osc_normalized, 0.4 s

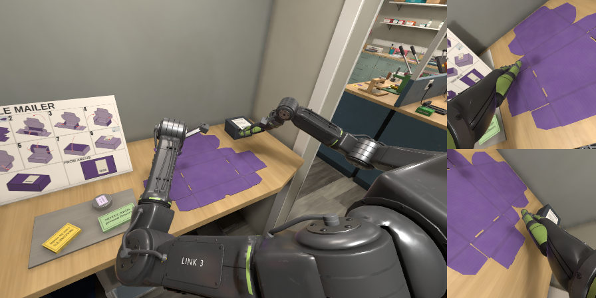R 610 -63 965, -7 -7 -99, 95 29 -9, 29, tips 56 104 74, 27 142 100, 5 153 102, -17 145 98, -40 121 88. L 549 293 954, -19 -12 -97, -96 -17 21, 28, tips 56 -104 75, 27 -141 101, 5 -153 102, -18 -145 97, -40 -120 89. Base. Camera 8 404 1454, 73 -37 -58, -39 -91 10

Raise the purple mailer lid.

[-0.100, -0.055, -0.089, 0.013, 0.173, -0.049, 0.41, 0.000, 0.000, 0.000, 0.003, 0.001, 0.001, 0.000, 0.000, 0.000, 0.000, 0.000, 0.000, 0.000, 0.000, 0.000, 0.000, 0.000, 0.000, 0.000, 0.000, 0.000, 0.41, 0.000, 0.000, 0.000, 0.000, 0.000, 0.000, 0.000, 0.000, 0.000, 0.000, 0.000, 0.000, 0.000, 0.000, 0.000, 0.000, 0.000, 0.000]
